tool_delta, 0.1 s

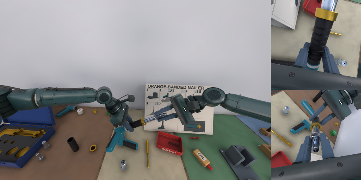R 104 299 286, -84 54 8, -43 -74 52, 21. L -19 380 297, 52 85 -5, -10 0 -100, 29. Base. Camera 521, 0 50 87, 100 0 0

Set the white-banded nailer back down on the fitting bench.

R501499499500500526479 L500500498500499500472
